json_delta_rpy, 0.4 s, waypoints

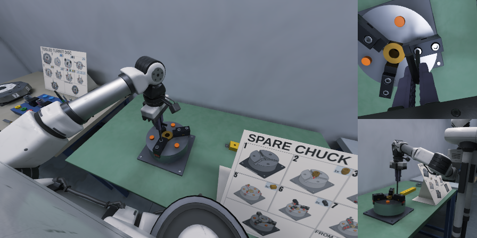R 527 219 257, 0 0 -100, -100 5 0, 8. Base. Camera 247 29 614, 67 25 -70, 35 -94 0

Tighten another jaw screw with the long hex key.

{"arm": {"position": {"x": -3.4, "y": 3.2, "z": -0.4}, "rotation": {"roll": 0.4, "pitch": 0.3, "yaw": -54.5}, "grip": 0.00}}
